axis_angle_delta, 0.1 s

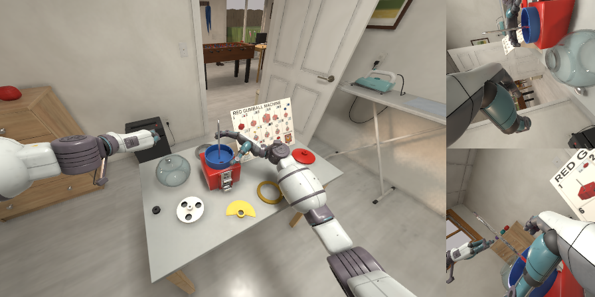R 738 -2 930, -38 92 -10, 90 39 19, 119, tips 21 -27 144, 30 143 146, 6 143 147. L 719 326 1004, 84 32 -44, -37 93 -2, 34, tips 21 -21 153, 22 -95 155, 9 -54 93. Base. Head 0 41. Camera 227 0 1378, 75 0 -66, 0 -100 0

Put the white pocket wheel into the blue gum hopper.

right position: 0.1 -0.2 0.7; rotation: 0.99 0.09 0.08 0.1; thumb: 0.0 -0.1 0.0; index: 0.0 0.0 0.1; middle: 0.0 0.0 0.0
left position: 0.0 0.0 0.0; gripper: 3.4; thumb: 0.0 0.0 0.0; index: 0.0 0.1 0.0; middle: 0.0 0.0 0.0
base: 0.0 0.0 0.0
head: 0.1 0.0
